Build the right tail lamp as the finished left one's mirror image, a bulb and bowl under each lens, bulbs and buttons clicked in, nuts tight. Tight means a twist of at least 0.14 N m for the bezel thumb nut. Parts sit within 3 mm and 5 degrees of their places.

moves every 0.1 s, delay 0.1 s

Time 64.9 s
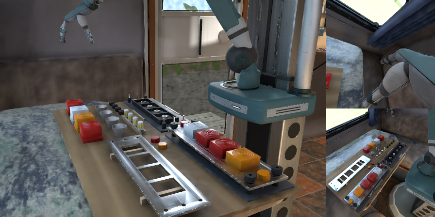C518 R418523545500600501401500517096t515488623i521606624m504606625e533460528

hold
B495500500
B484500500
B468500500
B453500500
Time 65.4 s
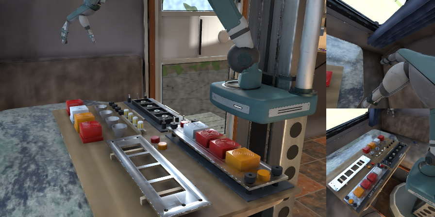C518 R421524547501600501401501517096t515488623i521606624m504606625e535460529

B444500500
B441500499
B443500499
B450500499
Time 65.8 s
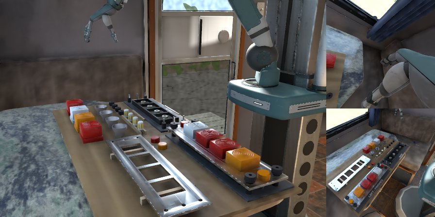C518 R439523556500600501401500517096t515488623i521606624m504606625e555460538

B463500500
B479500500
hold
hold
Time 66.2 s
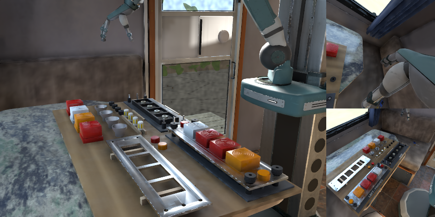C518 R455523563500600501401500517096t515488623i521606624m504606625e569460545

hold
hold
hold
hold
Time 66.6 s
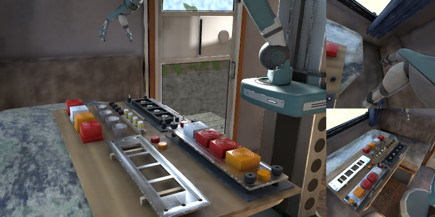C518 R454523563500600501401500517096t515488623i521606624m504606625e569460545

hold
hold
Ri501500500m501500500
Ri502500500m502500500
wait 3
Ri501500500
hold
R500500499t500505501i500493501m500494500
R500502496500499500500t500511501i500485501m500488500
R501504492t500513501i500486501m500488500
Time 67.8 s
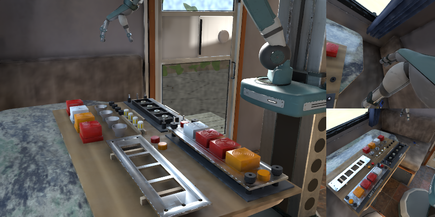C518 R454523563500600501401500517096t515489623i524604625m506605625e569460545

R501507486500498500500t500513500i500489500m500488500
R501509480500496500500t500512500i500489500m501488500
R501512473500495500500t500512500i500489500m501488500
R502514469500495500500t500513500i500489500m500488500
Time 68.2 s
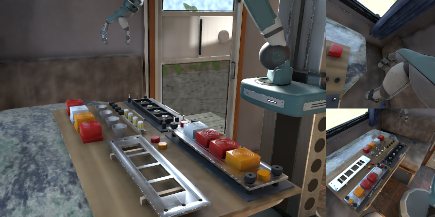C518 R454526557500600501401500514068t515505624i524587626m506589625e570460544

R503515466500494500500t500511500i500488500m500488500
R503516465500494500500t500510500i500488500m500488500
R503516464500494500500t500509500i500494500m500488500
R503516464500494500500t500509500i500494500m500495500
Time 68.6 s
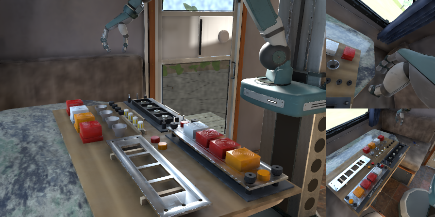C518 R455532545500600501400500505040t515518624i524572626m507574625e570460541

R505516464500494500500t500503500m500496500
R506515465500494500500t500504500m500498500
R508515465500494500500t500506499i500496499m500495499
R508516465500494500500t500501500i500499500m500499500
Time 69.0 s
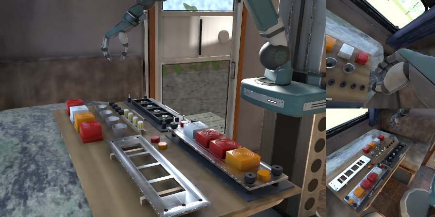C518 R457539530500600501400500496027t515525625i524566626m507567625e570460537

R510516465500494500500t500501500i500501500
R511516466500494500500t500498500
R511515467500494500500t500499500i500501500
R511516468500494500500
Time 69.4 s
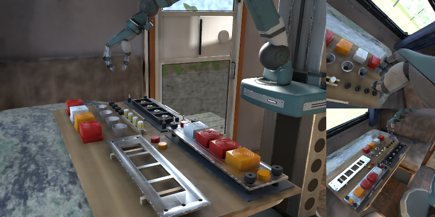C518 R461545517500600501401500487023t515528624i524566626m507566625e571459534

R511519470499495500500
R511521473499495500500
R509523477500496500500
R507525481500496500500
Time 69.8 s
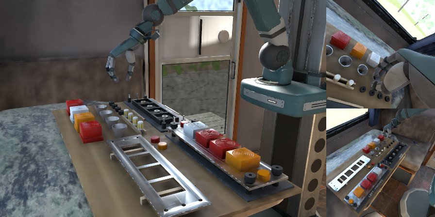C518 R466553505500600500402500480024t515527624i524566626m507566625e570460530

R506527484500497500500
R505527489500498500500
R502526493
R501523497
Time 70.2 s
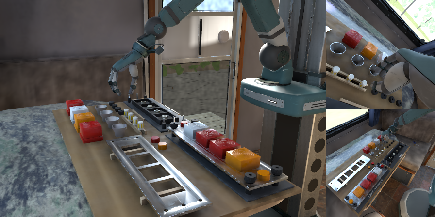C518 R468563499500600500403500475024t515527624i524566626m507566625e567462528

R501518499
R500511500500500500500
hold
hold
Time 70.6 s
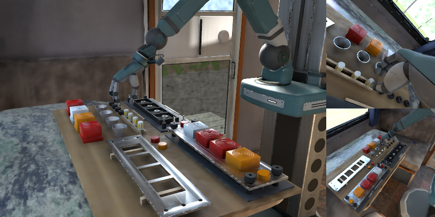C518 R469571498500600500403500475024t515527624i524566626m507566625e563464526

hold
R500500500
hold
R501500500
hold
R501500501
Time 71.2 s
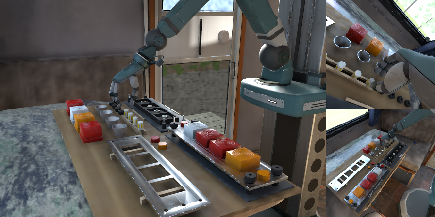C518 R469571498500600500403500475024t515527624i524566626m507566625e563465526

R501501502
R501502501
R501503501
R501507500
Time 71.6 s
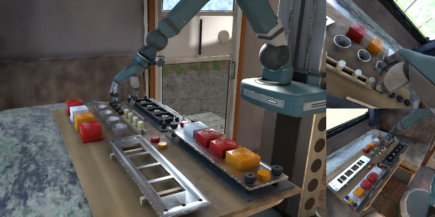C518 R469572498500600500403500475024t515527624i524566626m507566625e563465527

R500512500
R500515500
R500514500
R500510500
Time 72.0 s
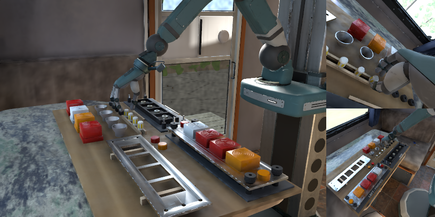C518 R469577498500600500403500475024t515527624i524566626m507566625e561466526

R500506500
hold
R500501500
Rt500505500i500495500m500495500
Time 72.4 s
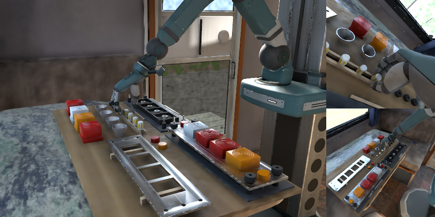C518 R469579498500600500403500475024t515527624i524566626m507566625e559467526

hold
Ri500494500m500495500
Rt500504500i500494500m500494500
Rt500504500i500494500m500495500
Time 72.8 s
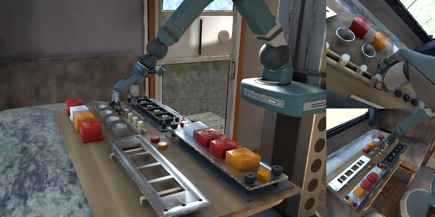C518 R469579498500600500403500475014t515532624i524561626m507561626e559467526

Rt500504500i500494500m500494500
Rt500502499i500498499m500499499
Rt501506498i499497498m500497498
Rt501511497i499496498m499496497
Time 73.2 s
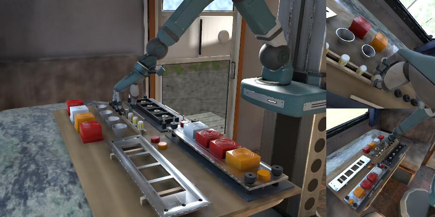C518 R469579498500600500403500475011t515532625i524557626m507558626e559467526

Rt501511497
Rt501511497i499495498m499495498
Ri499494498
hold
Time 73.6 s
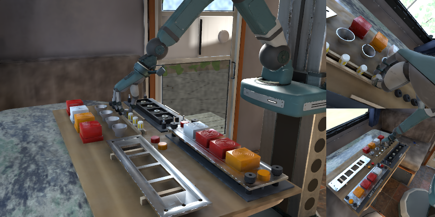C518 R469579498500600500403500475009t515534624i524557625m506558625e559467526

hold
R500493500
R501486503500501500500
R505483515500503500500
R509486529500505500500
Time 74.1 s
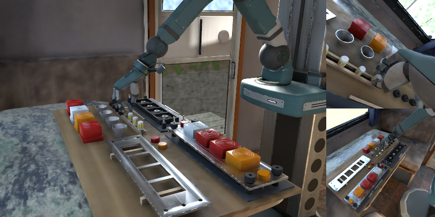C518 R469577499500600500403500475008t515534624i524557625m506558625e561466526

R513491540500507500500
R515496546500509500500
R516499550500510500500
R516500551500510500500
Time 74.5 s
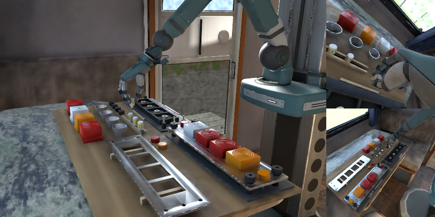C518 R474572513500600500401500485008t515534624i524557625m506558625e567461532

R515500548500510499500
R514500543500509499500
R510500533501507500500
R506500523501504500500
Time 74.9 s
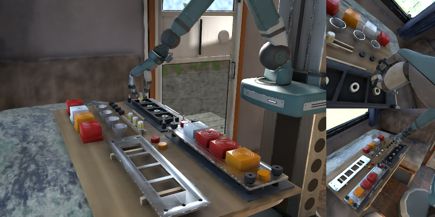C518 R480572532500600499400500499008t515534624i524557625m506558625e572459537

R503500512
R501500505
hold
hold
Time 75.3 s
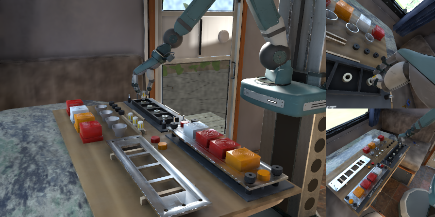C518 R482572537500600500400500502008t515534624i524557625m506558625e574458539

hold
R499501501
R499503500
R500505500
R500505500
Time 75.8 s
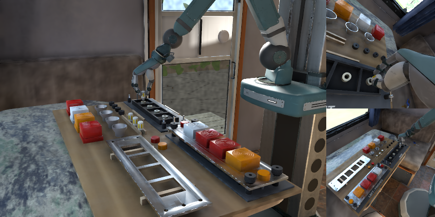C518 R482573538500600500400500502008t515534624i524557625m506558625e573458539

R500505500
R500505500
R500506500
R500505500
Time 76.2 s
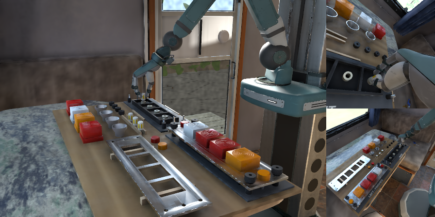C518 R482575538500600500400500502008t515534624i524557625m506558625e572459539

R500503500
Rt500510497i498495498
hold
hold
Rt500505498i500497499m500497499
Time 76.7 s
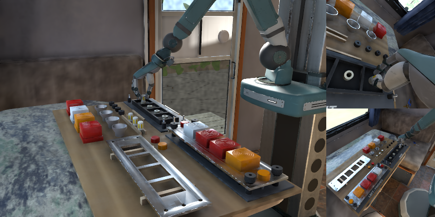C518 R482577538500600500400500502008t515534624i524557625m506558625e571459539

Rt501500500i501500500m500499500
Rt500498500i500502500m500502500
Rt500496500i500505500m500504500
Rt500494500i500508500m500507500
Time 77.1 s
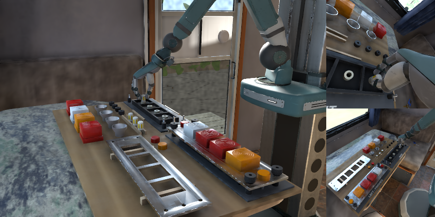C518 R482576538500600500400500502012t515532624i524558625m506559626e571459539

Ri500507500m500507500
Rt500498500i500504500m501504500
hold
R500496500t500501500
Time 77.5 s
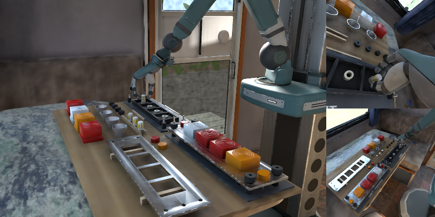C518 R482577538500600500400500502023t515527624i524566625m506566625e571459539

R500490500
R496483501
R488480501
R485486501
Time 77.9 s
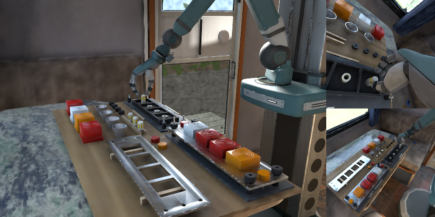C518 R481572538500600500400500502023t515528624i524565625m507566625e573458539

R488499501
R493508501
R497510501
R500508500
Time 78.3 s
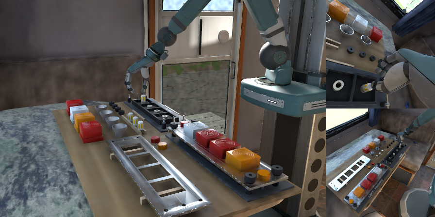C518 R476572538500600500400500502023t515528624i524565625m507566625e571459539

R501507500
R500509500
R500511500
R500513500
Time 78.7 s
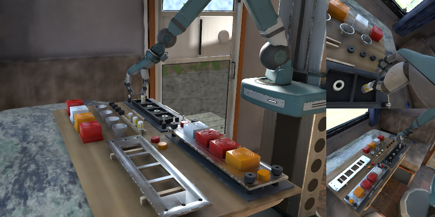C518 R476572538500600500400500502021t515529624i524565625m507566625e569460539

R501514501
R501514501t499497501
hold
Rt499496502
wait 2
R501507501t499495502
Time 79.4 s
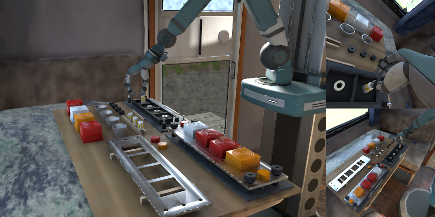C518 R476573538500600500400500503020t515530624i524565625m507566625e569460539

R501499500
R500487496
R500478489500498501500t500495501i500501500
R499477475500495501500t501500500
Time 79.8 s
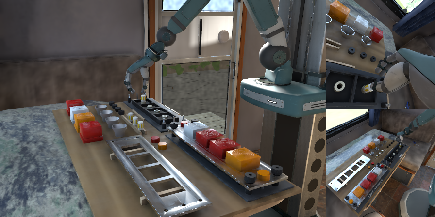C518 R476569537501600500400501502025t514526625i524565625m507566625e571460539

R498486461500491501500t501502499
R497494452500490500500
R497498447500489500500
R497500446500489500500
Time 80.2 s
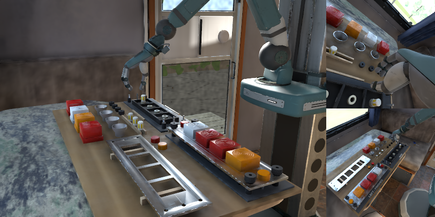C518 R475564521500600500400500490024t515527625i524566625m507566625e574458535

R497501445500489500500
R498502447500490500500
R498506450499491500500
R498513457499492500500
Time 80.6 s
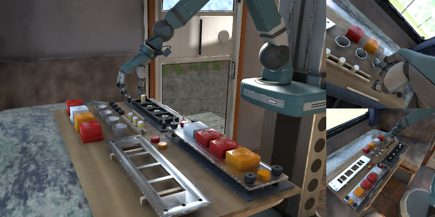C518 R474564500500600501403500475024t515527624i524566625m507566625e571460529

R499520466500494500500
R500521480
R500517491499499501500
R500509498
